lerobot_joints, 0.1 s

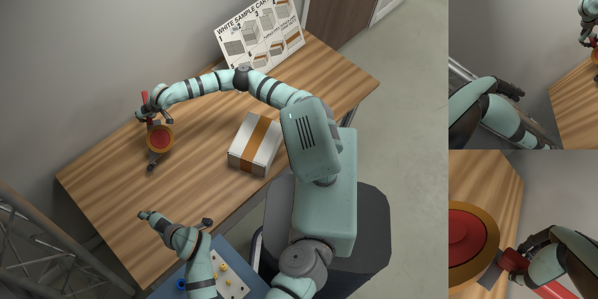R joints 68 52 -50 73 71 -76 31, 671 -304 137, 4 -35 -94, 95 32 -8, 17, tips 11 23 105, 20 52 105, 3 53 105. L joints 70 82 -34 132 88 -74 71, 477 174 353, 31 -15 -94, -85 39 -35, 78, tips 13 6 105, 18 -84 106, 3 -85 106. Torso joints 232. Base. Camera 197 500 1419, 11 -48 -87, -99 -16 -4
{"right_j1.pos": 68.0, "right_j2.pos": 51.9, "right_j3.pos": -50.4, "right_j4.pos": 72.7, "right_j5.pos": 71.3, "right_j6.pos": -75.9, "right_j7.pos": 31.3, "right_grip.pos": 21, "right_thumb_x.pos": 10.8, "right_thumb_y.pos": 23.4, "right_thumb_z.pos": 104.5, "right_index_x.pos": 20.2, "right_index_y.pos": 52.2, "right_index_z.pos": 105.2, "right_middle_x.pos": 2.6, "right_middle_y.pos": 53.2, "right_middle_z.pos": 105.2, "left_j1.pos": 69.7, "left_j2.pos": 82.2, "left_j3.pos": -34.3, "left_j4.pos": 132.2, "left_j5.pos": 87.8, "left_j6.pos": -74.3, "left_j7.pos": 71.2, "left_grip.pos": 97, "left_thumb_x.pos": 12.9, "left_thumb_y.pos": 6.1, "left_thumb_z.pos": 104.6, "left_index_x.pos": 18.1, "left_index_y.pos": -84.2, "left_index_z.pos": 105.9, "left_middle_x.pos": 3.3, "left_middle_y.pos": -84.7, "left_middle_z.pos": 105.5, "t1.pos": 231.6, "forward.pos": 0.0, "left.pos": 0.0, "turn_left.pos": 0.0}

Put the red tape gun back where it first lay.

{"right_j1.pos": 66.9, "right_j2.pos": 53.5, "right_j3.pos": -51.3, "right_j4.pos": 74.1, "right_j5.pos": 72.5, "right_j6.pos": -76.9, "right_j7.pos": 39.8, "right_grip.pos": 2, "right_thumb_x.pos": 14.2, "right_thumb_y.pos": 49.4, "right_thumb_z.pos": 94.6, "right_index_x.pos": 17.3, "right_index_y.pos": 35.1, "right_index_z.pos": 98.4, "right_middle_x.pos": 3.0, "right_middle_y.pos": 47.7, "right_middle_z.pos": 103.4, "left_j1.pos": 69.6, "left_j2.pos": 82.2, "left_j3.pos": -34.3, "left_j4.pos": 132.3, "left_j5.pos": 87.7, "left_j6.pos": -74.2, "left_j7.pos": 71.2, "left_grip.pos": 96, "left_thumb_x.pos": 12.8, "left_thumb_y.pos": 6.0, "left_thumb_z.pos": 104.0, "left_index_x.pos": 17.7, "left_index_y.pos": -83.4, "left_index_z.pos": 106.2, "left_middle_x.pos": 3.3, "left_middle_y.pos": -84.1, "left_middle_z.pos": 105.4, "t1.pos": 231.9, "forward.pos": -0.1, "left.pos": 0.1, "turn_left.pos": 0.0}
